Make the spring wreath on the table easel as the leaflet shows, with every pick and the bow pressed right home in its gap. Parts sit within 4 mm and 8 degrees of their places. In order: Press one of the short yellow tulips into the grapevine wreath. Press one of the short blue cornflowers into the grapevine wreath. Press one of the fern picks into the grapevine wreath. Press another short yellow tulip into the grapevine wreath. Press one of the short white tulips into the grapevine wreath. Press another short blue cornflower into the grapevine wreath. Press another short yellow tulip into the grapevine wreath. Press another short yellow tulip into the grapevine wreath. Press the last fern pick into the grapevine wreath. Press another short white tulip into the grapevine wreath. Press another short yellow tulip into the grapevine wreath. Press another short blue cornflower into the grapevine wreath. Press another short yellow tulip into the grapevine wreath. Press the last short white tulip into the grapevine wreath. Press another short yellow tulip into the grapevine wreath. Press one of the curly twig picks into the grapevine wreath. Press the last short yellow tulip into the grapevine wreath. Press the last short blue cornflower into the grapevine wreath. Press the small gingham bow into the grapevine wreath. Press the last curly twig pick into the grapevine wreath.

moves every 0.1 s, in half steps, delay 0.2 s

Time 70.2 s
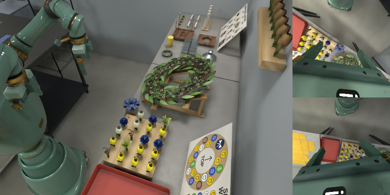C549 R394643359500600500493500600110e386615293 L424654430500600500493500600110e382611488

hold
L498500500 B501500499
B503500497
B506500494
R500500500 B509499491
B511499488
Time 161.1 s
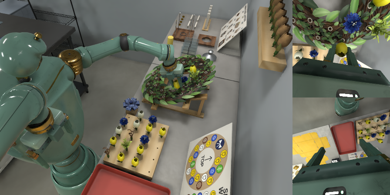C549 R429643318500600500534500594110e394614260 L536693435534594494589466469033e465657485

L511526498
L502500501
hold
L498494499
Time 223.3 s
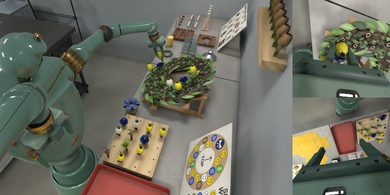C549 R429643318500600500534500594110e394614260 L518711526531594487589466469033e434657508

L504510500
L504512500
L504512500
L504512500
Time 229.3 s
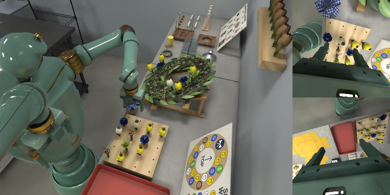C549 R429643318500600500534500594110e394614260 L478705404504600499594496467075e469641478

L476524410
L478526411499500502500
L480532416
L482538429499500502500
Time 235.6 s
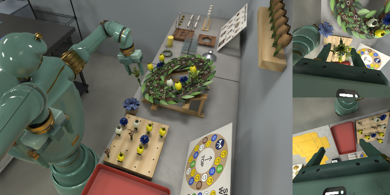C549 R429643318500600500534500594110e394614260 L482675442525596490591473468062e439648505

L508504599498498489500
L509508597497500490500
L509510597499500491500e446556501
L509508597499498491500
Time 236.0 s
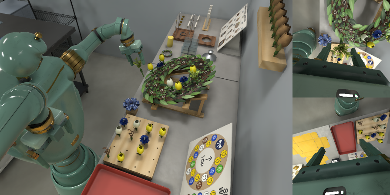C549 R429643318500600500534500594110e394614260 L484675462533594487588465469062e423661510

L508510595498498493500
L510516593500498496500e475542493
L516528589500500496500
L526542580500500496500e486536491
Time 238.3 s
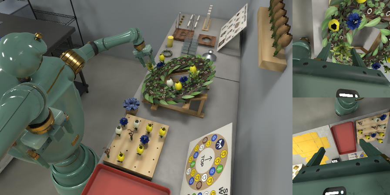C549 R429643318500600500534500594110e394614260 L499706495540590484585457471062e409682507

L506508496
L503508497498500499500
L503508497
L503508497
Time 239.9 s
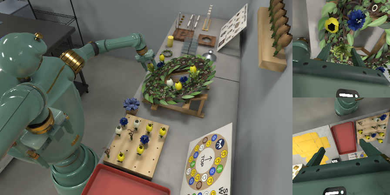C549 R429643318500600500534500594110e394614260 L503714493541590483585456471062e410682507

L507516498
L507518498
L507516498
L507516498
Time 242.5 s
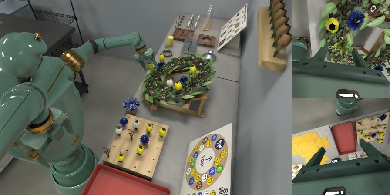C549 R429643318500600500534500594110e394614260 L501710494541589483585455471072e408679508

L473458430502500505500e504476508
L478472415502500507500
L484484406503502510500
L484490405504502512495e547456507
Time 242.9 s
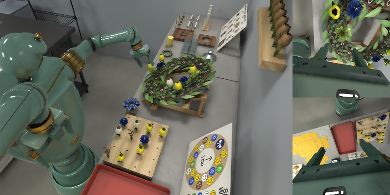C549 R429643318500600500534500594110e394614260 L495700485540590484585457471072e407676509

L486490405505500515500
L487490403506500517495
L484494405506500519500
L482500404506500519495
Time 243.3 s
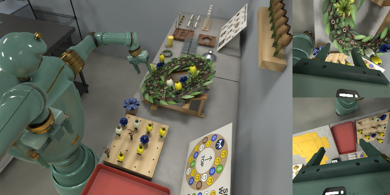C549 R429643318500600500534500594110e394613260 L492697466533593487588464469067e415667511

L482506404508500520500
L484512405508502520495
L487518408506502519500
L487522408506500519500e594448437
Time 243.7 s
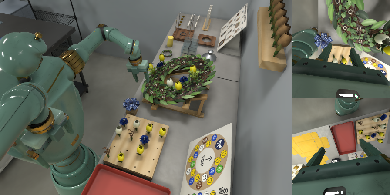C549 R429643318500600500534500594110e394613260 L489698446520598492592479468057e434654507

L487528410506500519500
L487534410506500517500
L486540412505500515500
L485542413502500511500e570484415
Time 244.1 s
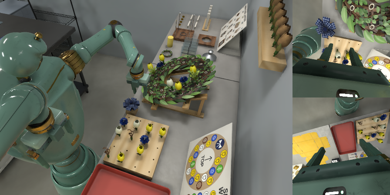C549 R429643318500600500534500594110e394613260 L486702427506600498594493467052e454643495

L486548422501500509500
L489552432500500506500
L492556448
L493554461
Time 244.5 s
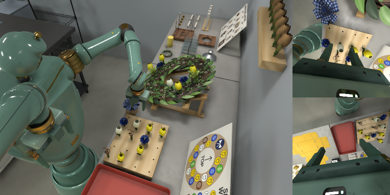C549 R429643318500600500534500594110e394613260 L483711409497600502594504467052e469639477

L494552476498500499500
L494546487
L496542494
L496538499
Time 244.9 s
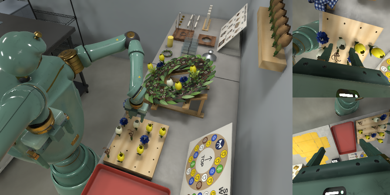C549 R429643318500600500534500594110e394613260 L481723401495600502594505467052e475644468

L497536501
L497532501500500500500
L499524502
L499516502
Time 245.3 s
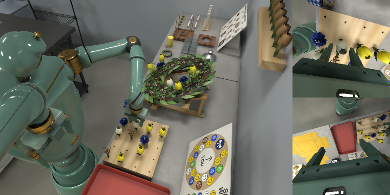C549 R429643318500600500534500594110e394613260 L480731400495600501594505467052e476649466

hold
hold
hold
L498500499500500500495
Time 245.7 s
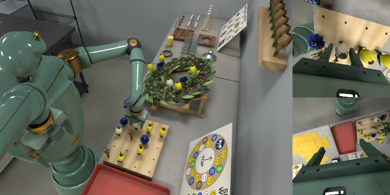C549 R429643318500600500534500594110e394613260 L480735400495600502594505467052e477651465

hold
L498500499500500500495
hold
L500498500500500500495
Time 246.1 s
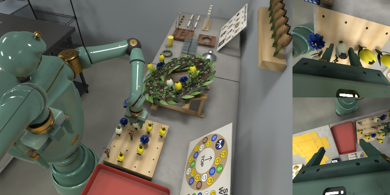C549 R429643318500600500534500594110e394613260 L480735400495600502594505467043e477651465

hold
L500498500500500500495
hold
L499500502500500500495
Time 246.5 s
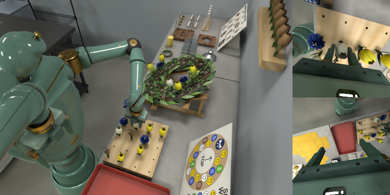C549 R429643318500600500534500594110e394613260 L480735400495600502594505467036e477651465

hold
L500500500500500500495
L503500499501500498504
hold
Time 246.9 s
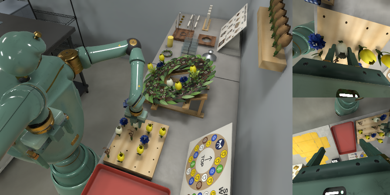C549 R429643318500600500534500594110e394613260 L480735400494600502594506467034e477651465

L502500501
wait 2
L502492501
L502484501
L504474500499500497500
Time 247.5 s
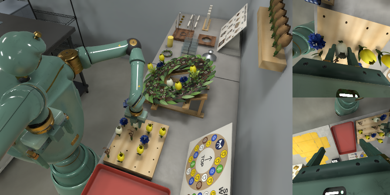C549 R429643318500600500534500594110e394613260 L480735400494600502594506467034e477651465

L504464500
L506458500
L506454500
L505442498
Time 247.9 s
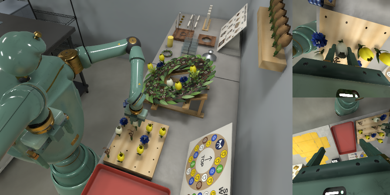C549 R429643318500600500534500594110e394613260 L480731400493600502594507467034e476649466

L498432499
L499420504
L499412508502500501504
L499408519500500500500
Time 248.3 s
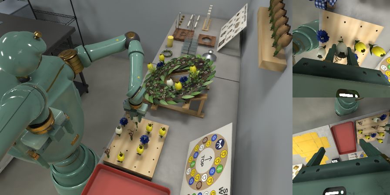C549 R429643318500600500534500594110e394613260 L480719400496600501594505467033e475643468

L502412530
L502416546499500497500
L505424555500500496500
L505436568498500493500
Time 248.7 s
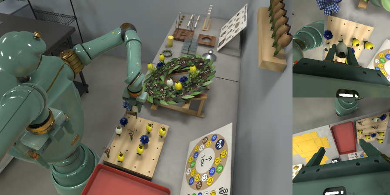C549 R429643318500600500534500594110e394613260 L481701404496600501594504467033e470634474

L505448579499500491500
L502458586498500489500
L501464590496500488500
L500472592496500488500
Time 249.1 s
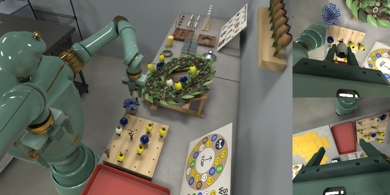C549 R429643318500600500534500594110e394613260 L482688417501600499594498467033e460632487

L499480596496500488500
L496486597497500486500
L494490598497500486500
L490496596499500487500
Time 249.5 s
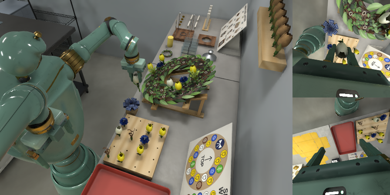C549 R429643318500600500534500594110e394613260 L482681436511599494594488467033e444643502

L488502596498500489500e418586525
L489510598496500488500
L490516596496500488500e414568508
L489520598498498489500
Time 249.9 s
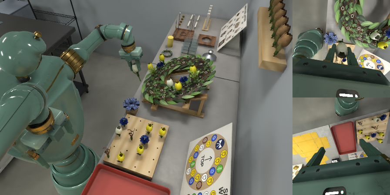C549 R429643318500600500534500594110e394613260 L480680456521597491592478467033e427659510

L489522592499498491500e424546497
L497536584498500493500
L504552576500500494500
L514566554500500496500
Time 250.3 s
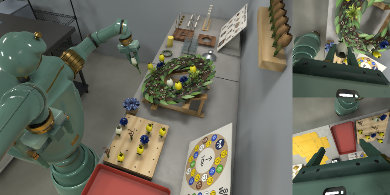C549 R429643318500600500534500594110e394613260 L478684475528595488590469469033e410672510

L524572532
L526568512501498498500
L524562498e499528487
L521552495
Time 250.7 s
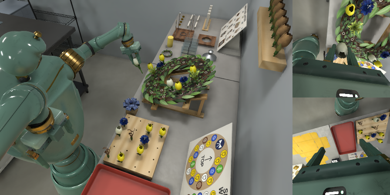C549 R429643318500600500534500594110e394613260 L481696487531594487589466469033e404684506

L519544494e500510496
L517538495e498502499
L515534495
L510524495
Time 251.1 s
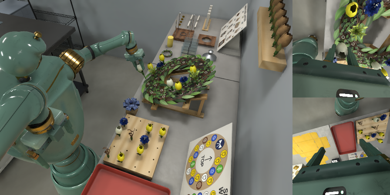C549 R429643318500600500534500594110e394613260 L485707486532594487589466469033e404688504

L506514496e498498499
hold
L500502500
hold
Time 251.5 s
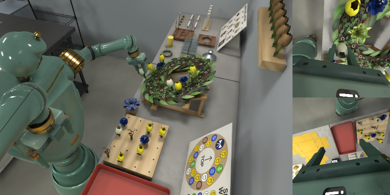C549 R429643318500600500534500594110e394613260 L488713485532594487589466469033e404688504

hold
hold
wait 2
L500500500
L501502498
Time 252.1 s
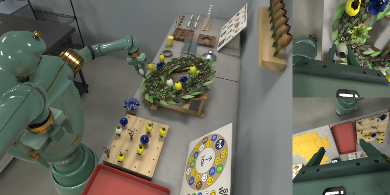C549 R429643318500600500534500594110e394613260 L488713485532594488589466469033e404688504

L501504498
L501504498
L503506499
L503508497
L503510497e502494505
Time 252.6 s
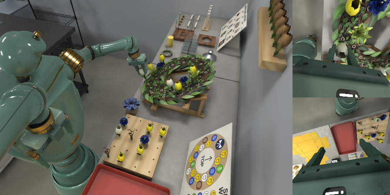C549 R429643318500600500534500594110e394613260 L488714485532594488589466469033e404688504

L503508497
L505508498e500488506
L505508498
L503510499
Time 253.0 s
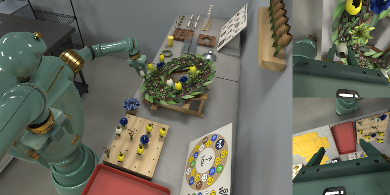C549 R429643318500600500534500594110e394614260 L489716484532594488589466469033e404688505

L503510499
L504510500
L504510500
L504512500
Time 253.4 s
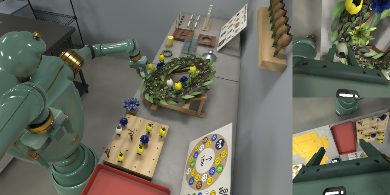C549 R429643318500600500534500594110e394613260 L490718484532594488589466469033e404687505

L504514500500500500500
L505514498
L505514498e502490505
L505516498
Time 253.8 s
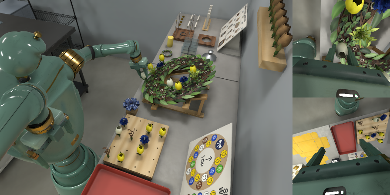C549 R429643318500600500534500594110e394613260 L491720483532594487589466469033e405687505

L505516498
L505516498
L505516498
L505516498
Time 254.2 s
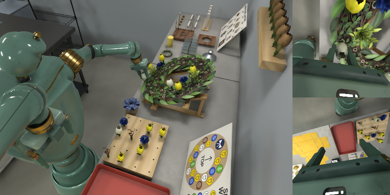C549 R429643318500600500534500594110e394613260 L492722483532594488589466469033e405686505

L505516498
hold
hold
hold
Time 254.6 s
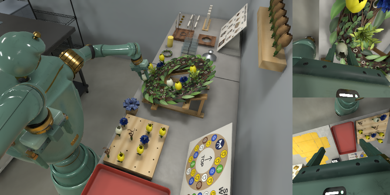C549 R428643318500600500534500594110e394613260 L492723483532594488589466469033e405686505

L503506499
L498500499499500502514
L498498499
hold
hold
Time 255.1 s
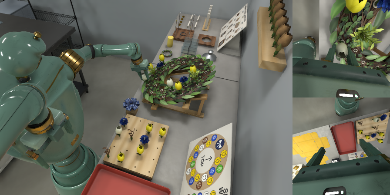C549 R429643318500600500534500594110e394613260 L492723483531594488589466469045e405686505

hold
hold
L497492503
L494484504
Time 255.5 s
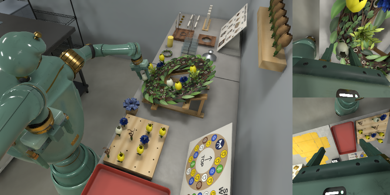C549 R429643318500600500534500594110e394613260 L492723483531594488589466469047e405686505

L487474506
L483464506
L479452505
L477442498e491480507
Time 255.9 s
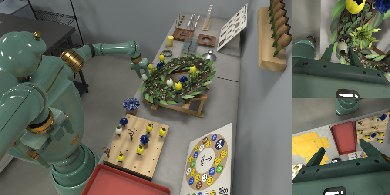C549 R429643318500600500534500594110e394613260 L491720484531594488589466469047e404684506

L479436475
L485436449
L496448426501502503500e539456516
L505462412500502504500
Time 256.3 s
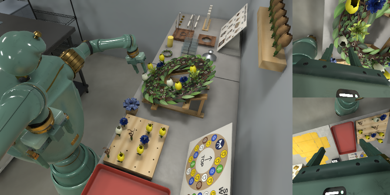C549 R429643318500600500534500594110e394613260 L486709483532594488589466469047e402680508

L512474404502500507500
L513480402501500509504
L510484399501500509500
L508486398503500510500
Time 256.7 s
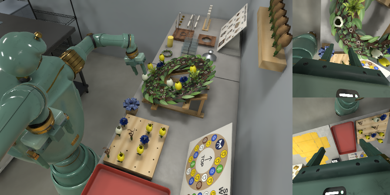C549 R429643318500600500534500594110e394613260 L487700466529595489590469469047e413669511

L507490400503500510500
L505496401502500511500
L503502401504500512500e599426445
L501506400504500512500
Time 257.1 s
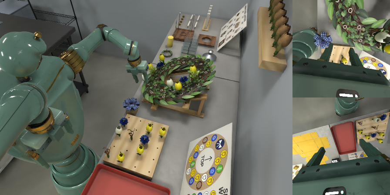C549 R429643318500600500534500594110e394613260 L489697445523597491592476468051e433654508

L501510400504500512500e592430423
L500516402504500512500
L502520403504500512500
L502524403502500511500
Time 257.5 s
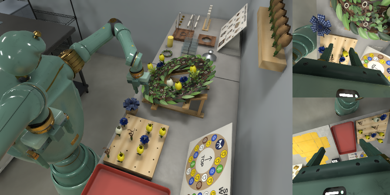C549 R429643318500600500534500594110e394613260 L489699425514599495593485468051e454639494

L502524403502500511500
L502524403502500511500
L499524404502500511500
L497524405501502509500e538496397
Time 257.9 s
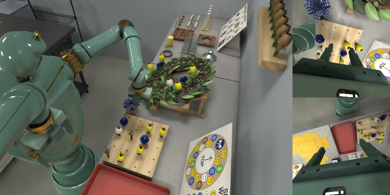C549 R429643318500600500534500594110e394613260 L489704405505600498594495467051e470632474

L497524405502502507500
L497526405502500507500
L498530408
L500536415499500502500
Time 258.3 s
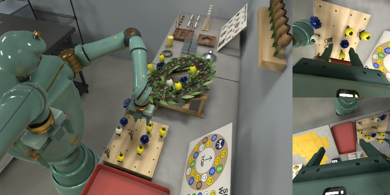C549 R429643318500600500534500594110e394613260 L489709385497600501594503467051e478631452

L499546429499500502500
L497552444
L501554464
L499550480
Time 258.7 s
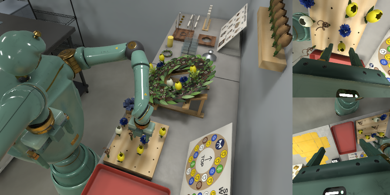C549 R429643318500600500534500594110e394613260 L488717367494600502594507467051e481637433

L498548493
L499542497
L498538499
L498534499
